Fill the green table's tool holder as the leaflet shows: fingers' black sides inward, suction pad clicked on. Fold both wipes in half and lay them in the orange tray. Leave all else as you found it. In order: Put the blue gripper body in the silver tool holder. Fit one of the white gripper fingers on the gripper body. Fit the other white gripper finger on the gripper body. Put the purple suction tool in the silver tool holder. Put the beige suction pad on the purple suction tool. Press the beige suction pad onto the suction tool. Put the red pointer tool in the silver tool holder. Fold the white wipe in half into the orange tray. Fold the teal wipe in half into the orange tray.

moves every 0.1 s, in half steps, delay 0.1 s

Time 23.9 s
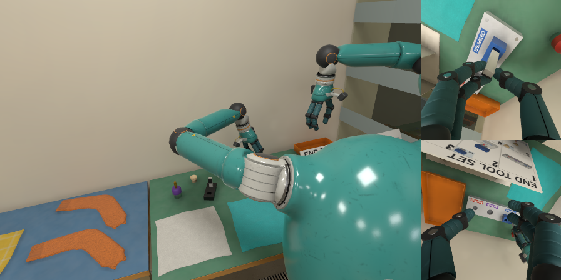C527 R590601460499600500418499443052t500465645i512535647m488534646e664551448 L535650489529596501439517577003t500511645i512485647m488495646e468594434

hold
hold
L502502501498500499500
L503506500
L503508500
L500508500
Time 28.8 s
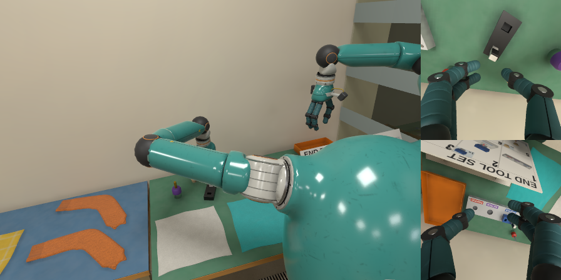C527 R590601460499600500418499443052t500465645i512535647m488534646e664551448 L481657483503599517404507474033t500525645i512475647m488476647e448585407

hold
L500512500
L499524502502498501500
L497536500
L497540498
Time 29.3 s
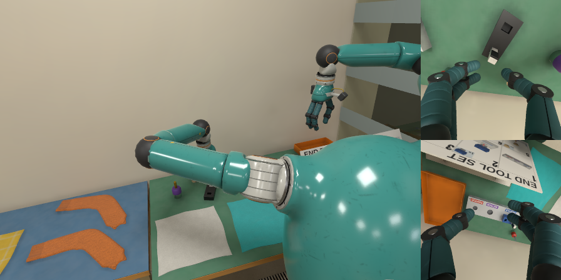C527 R590601460499600500418499443052t500465645i512535647m488534646e664551448 L481660483502598518404507474033t500525645i512475647m488476647e448586407

L498536499
L500528500
L500522500
L500518500
L500512500
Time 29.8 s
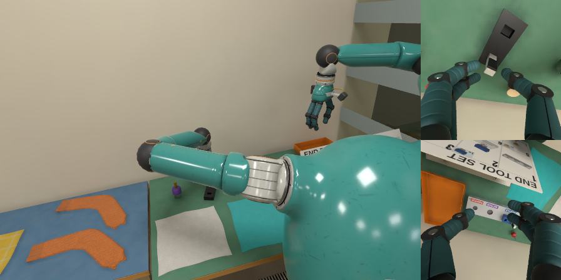C527 R590601460499600500418499443052t500465645i512535647m488534646e664551448 L481668482502598518404507474033t500525645i512475647m488476647e448590408

hold
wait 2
Lt500495500i500505500m500505500
hold
Lt500495500i500505500m500505500
Lt500495500i500505500m500505500
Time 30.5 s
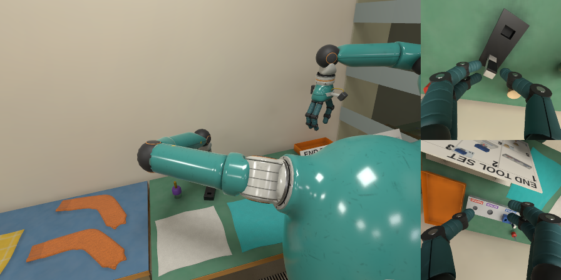C527 R590601460499600500418499443052t500465645i512535647m488534646e664551448 L481670482502598518404507474026t500522645i512479647m488479647e448590408

Lt500495500i500505500m500505500
Lt500495500i500505500m500505500
Lt500495500i500505500m500506500
Lt500495500i500505500m500506500
Lt500498500i500501500m500506500
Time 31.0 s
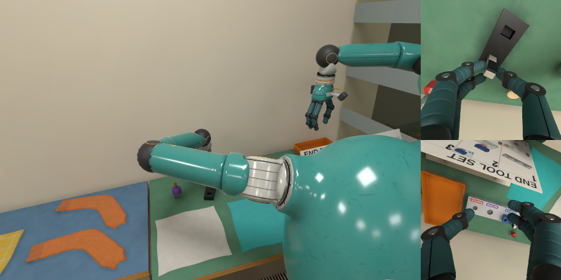C527 R590601460499600500418499443052t500465645i512535647m488534646e664551448 L481669482502598518404507474012t500515645i512485647m488486647e448590408

Lt500501500m500506500
L500500500m500506500
Lt500495499i500504499m500502499
Lt500489496i500508497m500505497
Lt500484493i500513495m500508495
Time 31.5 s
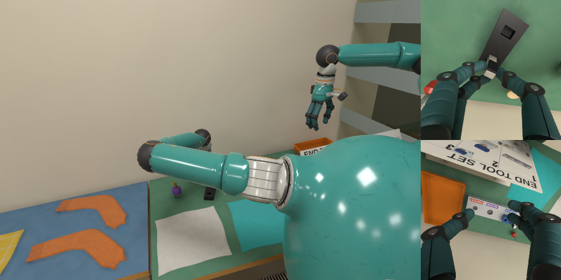C527 R590601460499600500418499443052t500465645i512535647m488534646e664551448 L481669482502598518404507474007t500514646i512486647m488494647e448590408

L500490500t500485492i500515494m500509495
L500474500i500516494
L500452500t500487494i500517493m500504498
L501434498m500502499
L506414499500502500500i500518493
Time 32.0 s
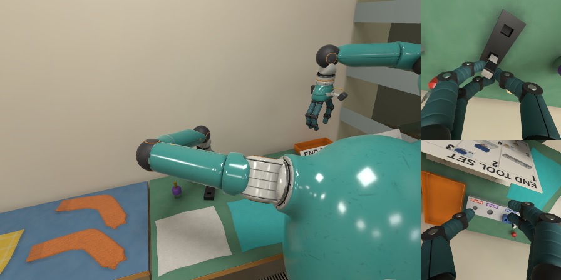C527 R590601460499600500418499443052t500465645i512535647m488534646e664551448 L481664482502598518404507474000t500510644i512485647m488500643e448588407

L514394501500506500500
L539398504499520502500e510466513
L574422510499540502500
L604454515498556499500
L619484518498562499500
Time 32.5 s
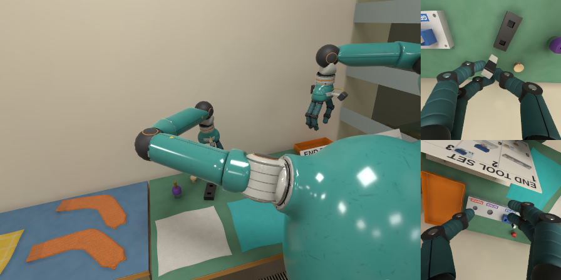C527 R590601460499600500418499443052t500465645i512535647m488534646e664550448 L487641483504598518402507484000t500510644i512485647m488500643e450580409

L625496520500566500500
L624500517500566500500
L624500517498564499500
L624498517498564499500e571510575
L615508516501560498500t500488495i500519492m500501500e572510568
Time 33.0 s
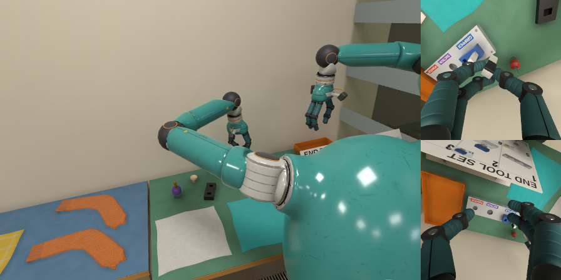C527 R590601460499600500418499443052t500465645i512535647m488534646e664551448 L523638488514599511412507547000t500510644i512485647m488500643e463585429

L599524514501552498500
L567540510500536500500
L534544508501518498500
L512544501501506498500
L503536500
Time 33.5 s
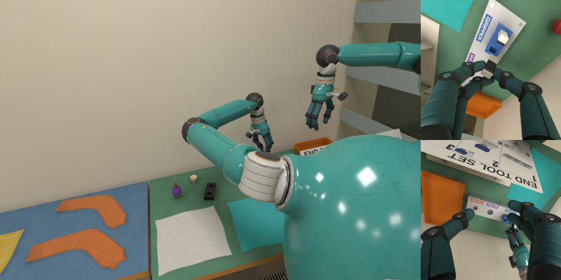C527 R590601460499600500418499443052t500465645i512535647m488534646e664551448 L545645492517598504438508578001t500510644i512485647m488499643e478590442

L500524500
hold
hold
hold
L499502502493498500500
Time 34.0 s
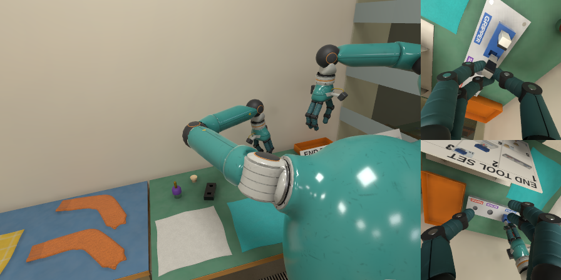C527 R590601460499600500418499443052t500465645i512535647m488534646e664551448 L545650492517598504438508578001t500510644i512485647m488499643e478593442

L499504504483496500500
L499502504483496500500
L499502504488496499500
L499500502494498498500
Li500520491
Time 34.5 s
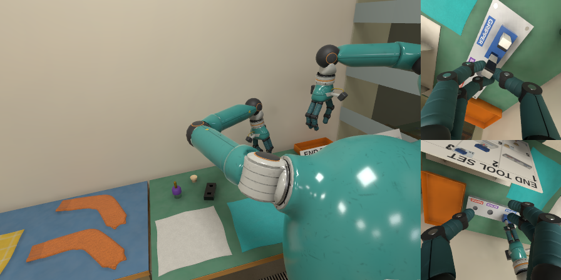C527 R590601460499600500418499443052t500465645i512535647m488534646e664551448 L545651492518598494436516575001t500510644i512485647m488499643e481594444

hold
hold
L499504502
L499506502499500502500
L499508502
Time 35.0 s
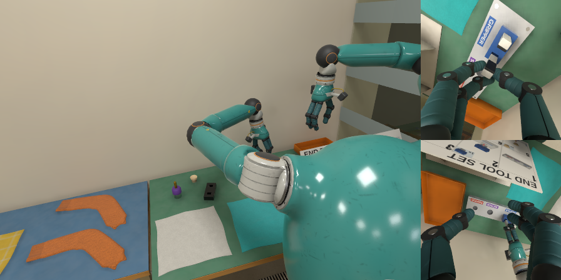C527 R590601460499600500418499443052t500465645i512535647m488534646e664551448 L545651492518598493436517575001t500510644i512485647m488499643e481594444

L500508500
L500510500
L500510500
L500512500
L500514500
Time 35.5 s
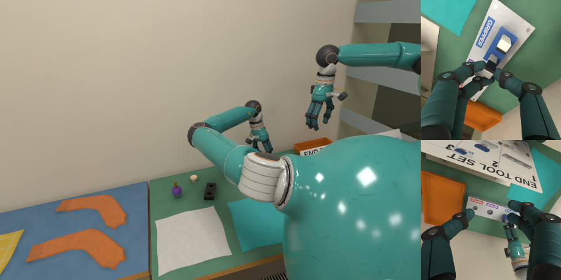C527 R590601460499600500418499443052t500465645i512535647m488534646e664551448 L545654493518598493436517575001t500510644i512485647m488499643e482595444

L500514500
L500512500
L500512500
L500512500i500520490m500500501
L499510502
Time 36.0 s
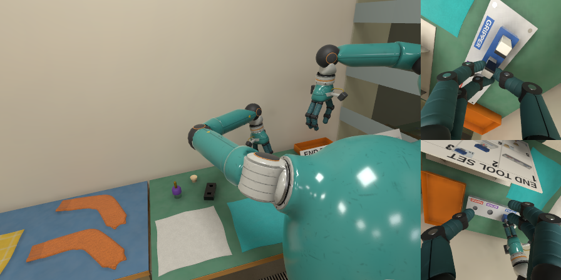C527 R590601460499600500418499443052t500465645i512535647m488534646e664551448 L545657492518598493436517575001t500510644i512485647m488499643e482597444

hold
hold
hold
Lt500494498i500511496
Lt500501500i500501500
Lt500502500i500499500m500498500
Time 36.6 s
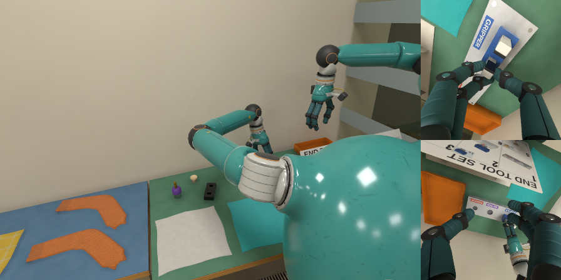C527 R590601460499600500418499443052t500465645i512535647m488534646e664551448 L545658493518598493436517575001t500510645i512484647m488499644e482597444

Lt500503500i500498500m500497500
L500502500t500504500i500497500m500495500
Lt500508500i500493499m500485501
Lt500516501i500485500m500477502
Lt500523501i500479500m500476502
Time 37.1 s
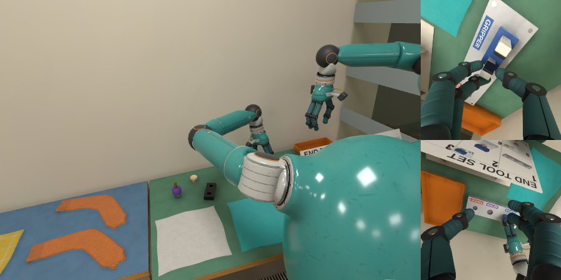C527 R590601460499600500418499443052t500465645i512535647m488534646e664551448 L545658493518598493436517575016t500517645i512478647m488490645e482598444

Li500485500m500477501
Li500493500
hold
hold
hold
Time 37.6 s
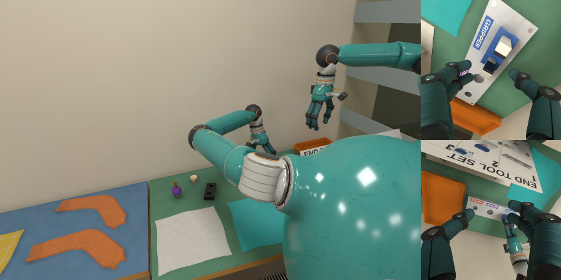C527 R590601460499600500418499443052t500465645i512535647m488534646e664551448 L545658493518598493436517575058t500538646i512462647m488463646e482598444

hold
L498490499
L498470499
L487454498502504501500
L465452494503508500500
L432466487503512500500
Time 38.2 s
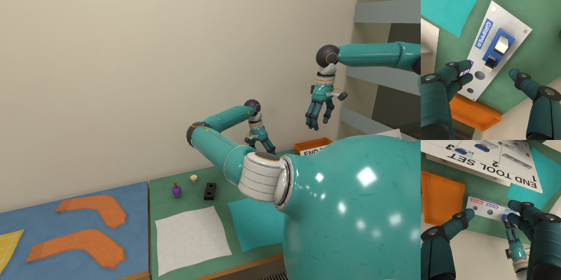C527 R590601460499600500418499443052t500465645i512535647m488534646e664551448 L543651492517598493437516576058t500538646i512462647m488463646e481595444

L400486481504518501500
L384498479507522500500
L377500478507522500500
L378502477507522500500
L378502477507524500500
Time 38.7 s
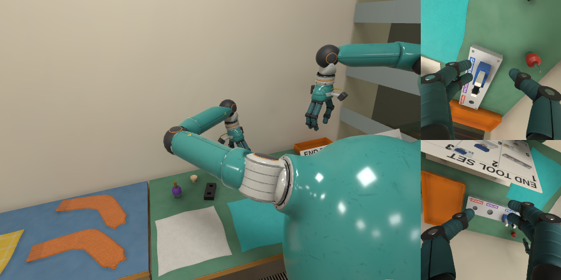C527 R590601460499600500418499443052t500465645i512535647m488534646e664551448 L514648487516599496451511586058t500538646i512462647m488463646e464591431

L378502477504524501500
L377500478506522499500e459480435
L377502478506522499500e465478437
L377502478507522500500
L378504477507524500500
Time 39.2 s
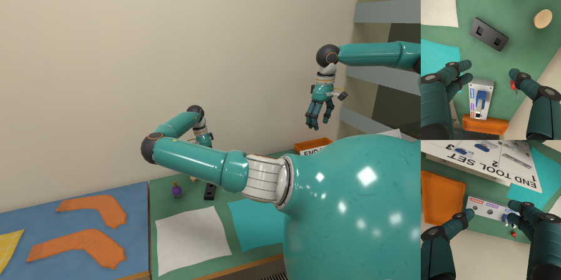C527 R590601460499600500418499443052t500465645i512535647m488534646e664550448 L481648481516599498471507595058t500538646i512462647m488463646e451587412

L379500478507524498500
L383500480507522498500
L390502481506520499500
L410508483506518499500
L437516488503512500500
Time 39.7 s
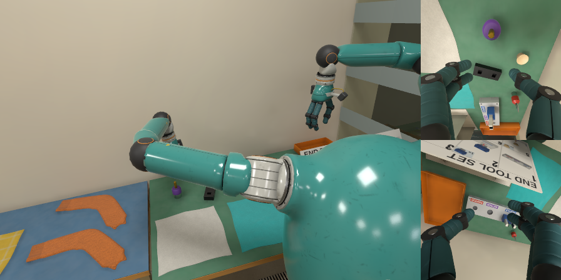C527 R590601460499600500418499443052t500465645i512535647m488534646e664550448 L452648475517599500489502599058t500538646i512462647m488463646e446585401

L462526494503506500500
L485532496
L497526500
hold
hold
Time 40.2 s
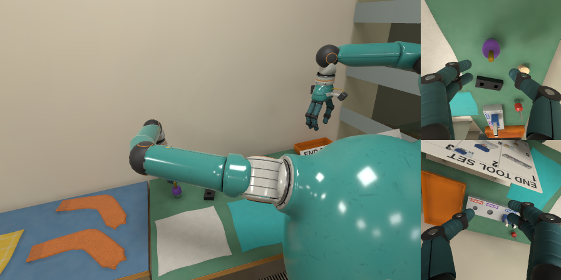C527 R590601460499600500418499443052t500465645i512535647m488534646e664550448 L443655473518598501495500600058t500538646i512462647m488463646e446587400

hold
L496516499
L491534498
L491552498
L496560499
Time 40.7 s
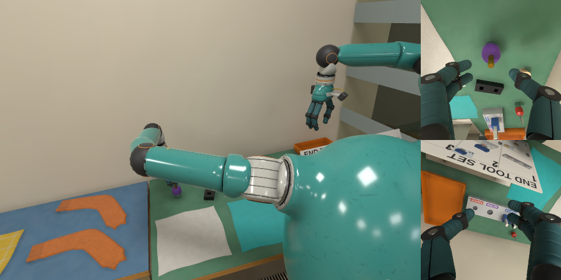C527 R590601460499600500418499443052t500465645i512535647m488534646e664550448 L442658473518598501495500600058t500538646i512462647m488463646e446589401

L499558502
L499548502
L500536500
L501526498
L500514500
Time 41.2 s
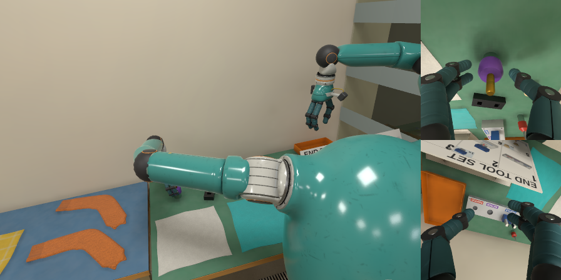C527 R590601460499600500418499443052t500465645i512535647m488534646e664550448 L441672473518598501495500600058t500538646i512462647m488463646e446595403

hold
L500500500
hold
Lt500496500i500504500m500504501
Lt500495500i500505500
Lt500495500i500505500m500505500
Lt500495500i500505500m500505500
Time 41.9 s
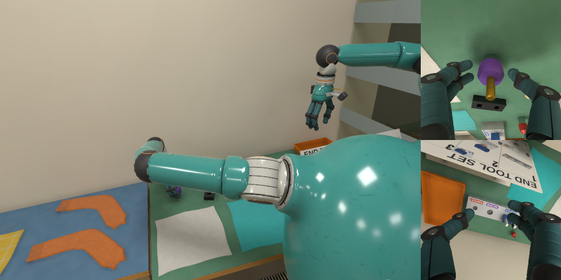C527 R590601460499600500418499443052t500465645i512535647m488534646e664550448 L441674473518598501495500600053t500535646i512465647m488465647e446595403

Lt500495500i500506500m500506500
Lt500495500i500506500m500505500
Lt500494500i500506500m500505500
Lt500494500i500506500m500505500
Lt500500499i500506500m500505500
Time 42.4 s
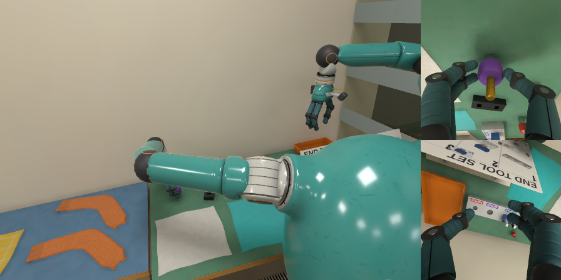C527 R590601460499600500418499443052t500465645i512535647m488534646e664550448 L441674473518598501495500600040t500529646i512472647m488472647e446595403

Li500506500m500501500
Lt500493498i500504499m500504499
Lt500483496i500508497m500509497
Lt500480494i500510496m500512496
Lt500483495i500511496
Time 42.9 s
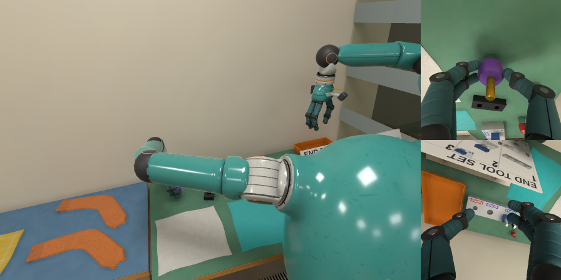C527 R590601460499600500418499443052t500465645i512535647m488534646e664550448 L441674473518598501495500600034t500527645i512476647m488475647e446595403

L500498500i500512496m500513496
L500484500
L504468498t500483495
L523460489500504500500
L544462478500508500500t500481494i500514496m500515496
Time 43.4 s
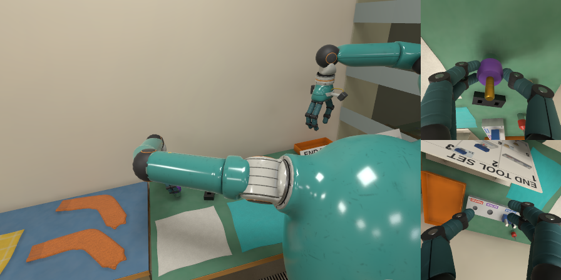C527 R590601460499600500418499443052t500465645i512535647m488534646e664550448 L442669473518598501495500600033t500526645i512476647m488474647e446594402

L571474465500514500500t500479493i500515495m500516495e491458466
L593486452499516502500t500478492i500517495m500518495
L605492446499518502500
L608490445500520500500m500518494
L609490447498520499500
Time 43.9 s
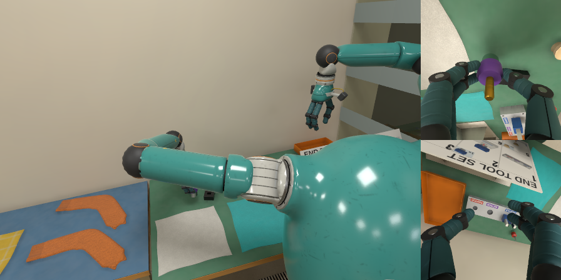C527 R590601460499600500418499443052t500465645i512535647m488534646e664551448 L465664462516599499509500600033t500525645i512476647m488474647e444584393

L610492449498518499500
L612492456500520500500
L616490464498522499500
L618490478498522499500
L619490491498522499500
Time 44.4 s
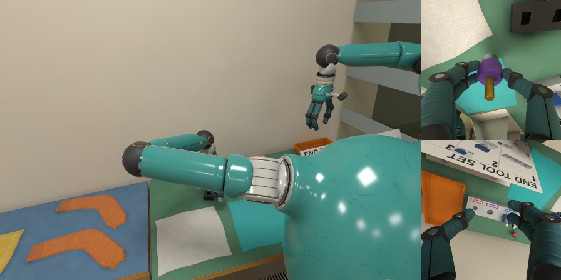C527 R590601460499600500418499443052t500465645i512535647m488534646e664551448 L496662450516599495528500596033t500525645i512476647m488475647e444583394

L621490508500522497500e530542587
L618490523501524498500e545542601
L612490541500524500500e561542610
L610490554498522499500
L602490568498520499500
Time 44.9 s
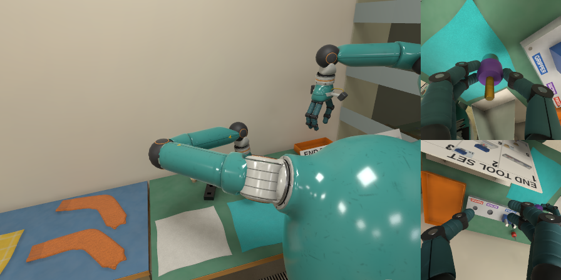C527 R590601460499600500418499443052t500465645i512535647m488534646e664551448 L527660456515598491547500588033t500525645i512476647m488475647e454595418

L593490576501520498500
L589490581501520498500
L587490584500520500500
L586490586500518500500
L586490586503518500500
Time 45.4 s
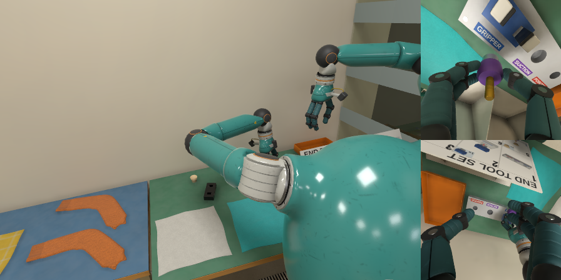C527 R590601460499600500418499443052t500465645i512535647m488534646e664551448 L552658477514598488563501578033t500525645i512476647m488475647e479601442

L577492577503516500500
L564496565501514498500
L543508547501510498500
L526522529503506500500
L510528513
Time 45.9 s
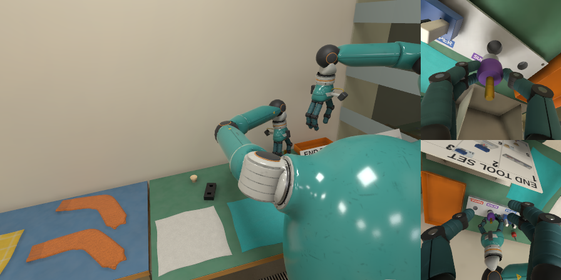C527 R590601460499600500418499443052t500465645i512535647m488534646e664551448 L568658495512598486572501569033t500525645i512476647m488475647e505600453

L502524504
L499514502
hold
hold
hold
L495502504
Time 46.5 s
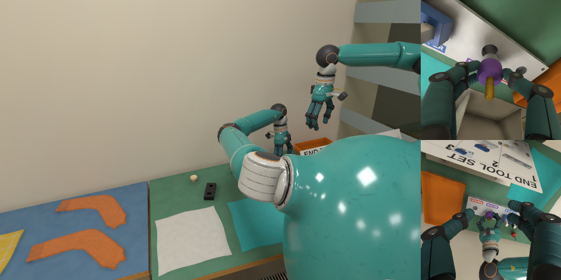C527 R590601460499600500418499443052t500465645i512535647m488534646e664551448 L569662496512598487573500568033t500525645i512476647m488475647e507602453

L490506507498500499500
L488508509
L492506507
L496502505
hold
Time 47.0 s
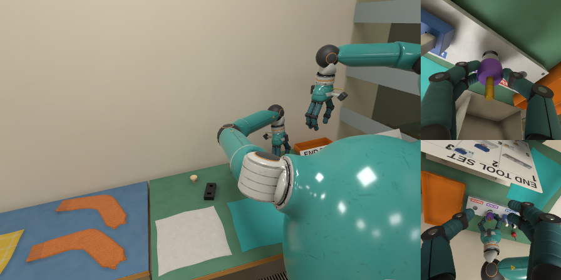C527 R590601460499600500418499443052t500465645i512535647m488534646e664551448 L567664497512598487573500569033t500525645i512476647m488475647e507603453

hold
L500500500
L500504500
L498506499
L500506497
L500506500
L500508500
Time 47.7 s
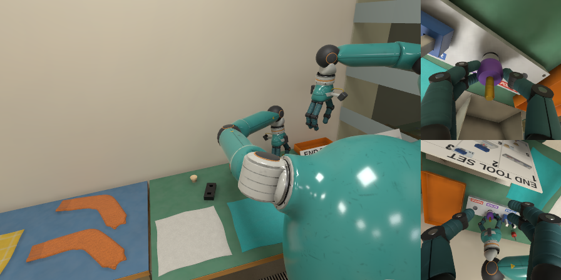C527 R590601460499600500418499443052t500465645i512535647m488534646e664551448 L567665497512598487573500568033t500525645i512476647m488475647e507604453

L500512500
L500516500
L500520500
L500518500
L500518500
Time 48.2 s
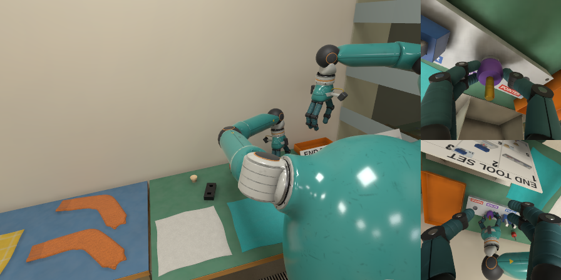C527 R590601460499600500418499443052t500465645i512535647m488534646e664551448 L567669497512598487573500568033t500525645i512476647m488475647e508606453

L500516500
hold
L500504500
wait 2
Lt500489497i500509498m500509498
Lt500501500i500501500m500501500
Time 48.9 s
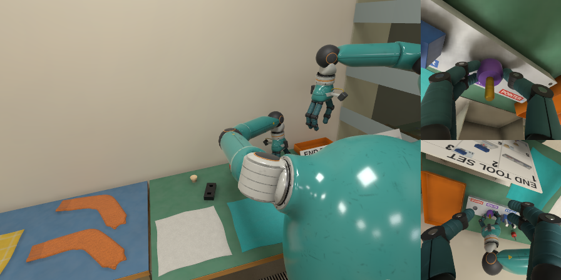C527 R590601460499600500418499443052t500465645i512535647m488534646e664551448 L567672497512598487573500568033t500526645i512476647m488474647e508607452

Lt500502500i500499500m500499500
Lt500502500i500497500m500497500
Lt500503500i500496500m500496500
Lt500507500i500491500m500492500
L500500500t500509500i500490500m500492500
hold
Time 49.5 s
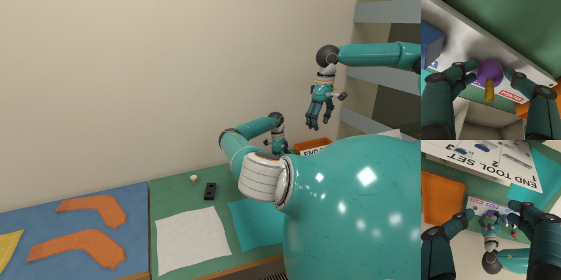C527 R590601460499600500418499443052t500465645i512535647m488534646e664551448 L567672497512598487573500568047t500532645i512469647m488468647e508607452

hold
hold
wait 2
L500488500
L500468500
L500444500
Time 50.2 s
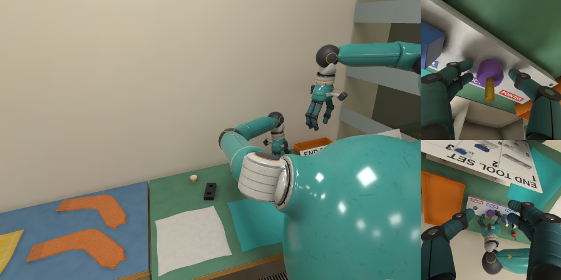C527 R590601460499600500418499443052t500465645i512535647m488534646e664551448 L567671497512598487573500568057t500537645i512464647m488464647e508607452

L498424499
L486412499500498500500
L462404501502494501500
L429424502502488501500
L399462502502484504500
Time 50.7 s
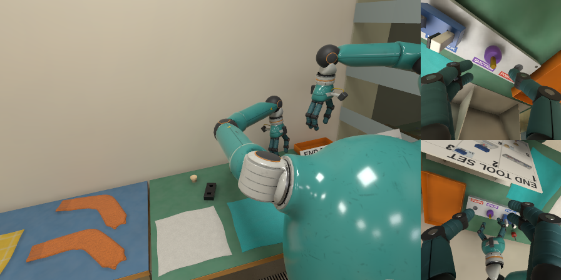C527 R590601460499600500418499443052t500465645i512535647m488534646e664551448 L563651497512599488571500570057t500537645i512464647m488464647e503596453

L380490503502482504500
L375498504504480505500
L376500503504480505500
L378500504504480505500
L375502504502480504500
